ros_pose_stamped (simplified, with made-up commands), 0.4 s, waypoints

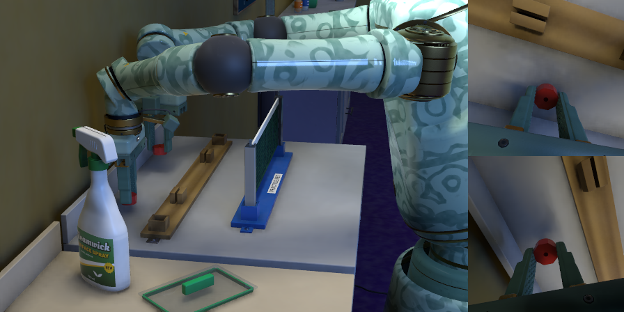R 655 -24 60, 0 0 -100, -99 14 0, 28. L 653 196 34, -1 -1 -100, -5 100 -1, 28. Base. Camera 211 1468 538, 18 -93 -31, -98 -19 0
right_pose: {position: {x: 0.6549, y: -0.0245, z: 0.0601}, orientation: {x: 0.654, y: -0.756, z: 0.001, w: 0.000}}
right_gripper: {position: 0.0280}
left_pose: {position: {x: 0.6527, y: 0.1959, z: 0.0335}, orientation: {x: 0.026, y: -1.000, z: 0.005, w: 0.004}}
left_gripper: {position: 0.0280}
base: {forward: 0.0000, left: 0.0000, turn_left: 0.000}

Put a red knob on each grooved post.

right_pose: {position: {x: 0.6231, y: -0.0421, z: 0.0848}, orientation: {x: 0.894, y: -0.448, z: -0.001, w: 0.001}}
right_gripper: {position: 0.0000}
left_pose: {position: {x: 0.6319, y: 0.1976, z: 0.0663}, orientation: {x: 0.074, y: -0.997, z: 0.005, w: 0.004}}
left_gripper: {position: 0.0183}
